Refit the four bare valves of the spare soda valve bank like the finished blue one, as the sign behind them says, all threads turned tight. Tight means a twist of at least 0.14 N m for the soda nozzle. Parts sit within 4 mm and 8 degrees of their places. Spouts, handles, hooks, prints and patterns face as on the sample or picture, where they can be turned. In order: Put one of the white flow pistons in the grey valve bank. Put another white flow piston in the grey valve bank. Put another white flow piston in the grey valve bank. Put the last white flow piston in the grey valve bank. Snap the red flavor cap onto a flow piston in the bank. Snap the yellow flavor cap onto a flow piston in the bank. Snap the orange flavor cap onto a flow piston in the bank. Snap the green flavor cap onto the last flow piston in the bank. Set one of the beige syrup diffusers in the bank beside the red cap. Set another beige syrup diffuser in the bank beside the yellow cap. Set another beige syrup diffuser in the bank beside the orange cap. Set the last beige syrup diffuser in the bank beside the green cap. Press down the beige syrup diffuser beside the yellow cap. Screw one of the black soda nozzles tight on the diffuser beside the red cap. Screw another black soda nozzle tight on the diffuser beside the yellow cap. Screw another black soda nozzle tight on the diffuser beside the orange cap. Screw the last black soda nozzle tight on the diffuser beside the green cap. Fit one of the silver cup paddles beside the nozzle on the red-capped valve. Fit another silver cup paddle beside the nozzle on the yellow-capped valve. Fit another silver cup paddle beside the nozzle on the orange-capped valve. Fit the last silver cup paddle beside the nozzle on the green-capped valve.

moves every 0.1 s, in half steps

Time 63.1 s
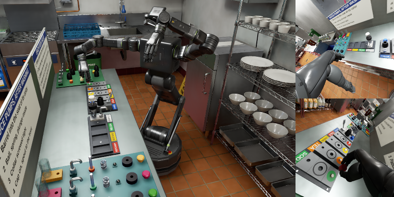C530 R393675623501600500534500406018t515531624i524564626m506564625r490543556l478542551e398631722 L507606558500600500551500586096t515512623i521394624m504394625r487393622l472396602e592590571

R538494392e478500404
R540496393e484502405
R540496393e490502401
R539500395e496500397
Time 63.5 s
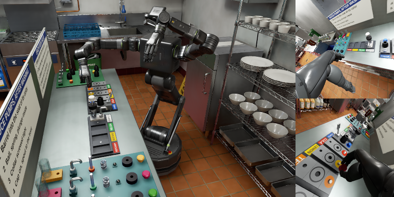C530 R400675603501600500534500406018t515531624i524564626m506564625r490543556l478542551e394631701 L507607558500600500551500586096t515512623i521394624m504394625r487393622l472396602e592590571

R539502395
R536504402
R533508414
R523516440
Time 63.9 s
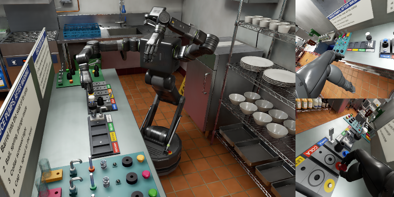C530 R408677580501600500534500406018t515531624i524564626m506564625r490543556l478542551e396631681 L507607558500600500551500586096t515512623i521394624m504394625r487393622l472396602e592590571

R516522465
R508516488
hold
hold
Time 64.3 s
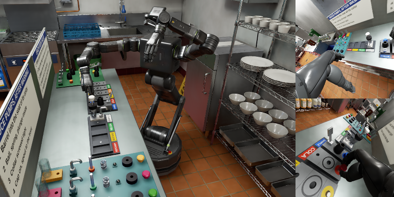C530 R409680577500600500534500406018t515531624i524564626m506564625r490543556l478542551e397633677 L507607558500600500551500586096t515512623i521394624m504394625r487393622l472396602e592590571

hold
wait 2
R501498503
R500496504
hold
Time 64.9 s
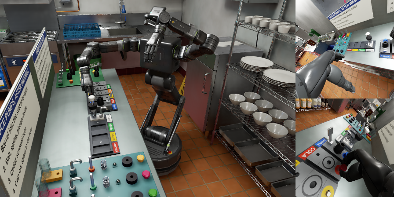C530 R409680577500600500534500406018t515531624i524564626m506564625r490543556l478542551e397633677 L507607558500600500551500586096t515512623i521394624m504394625r487393622l472396602e592590571

hold
R502498501502500501500
hold
R502500501500500500500
